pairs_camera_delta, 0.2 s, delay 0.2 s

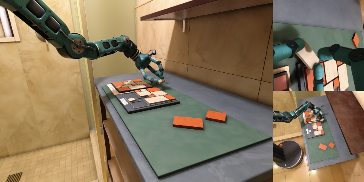R 117 -74 816, 71 65 -27, -26 -10 -96, 33, tips 0 -33 152, 7 4 144, -30 17 153. Base. Camera 271, -5 -95 -31

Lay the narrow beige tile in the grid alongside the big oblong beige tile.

position x=-48 y=+22 z=-74 rotation rx=+0.5 ry=+15.6 rz=+4.7 grip=-15 thumb thumb_x=+0 thumb_y=+18 thumb_z=-6 index index_x=+0 index_y=+0 index_z=+0 middle middle_x=+23 middle_y=-14 middle_z=-10 | base forward=+0 left=+0 turn_left=+0.0
